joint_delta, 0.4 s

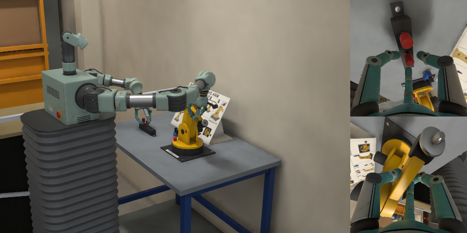R joints 92 46 -84 73 -105 104 0, 586 -274 255, 2 36 -93, -100 8 0, 16, tips 0 -26 146, 7 9 142, -7 9 143. L joints 74 40 -87 75 -115 74 31, 617 233 71, 18 -25 -95, 94 32 10, 42, tips 0 29 147, 25 -14 147, -25 -15 147. Torso joints 346. Base. Camera -849 -2006 1059, 57 75 -34, 80 -60 1

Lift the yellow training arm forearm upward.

R507494501507498502508485t500534480i499477492m504476490 L499502501501500498501501t500500500i501500500m500500500 B500500500
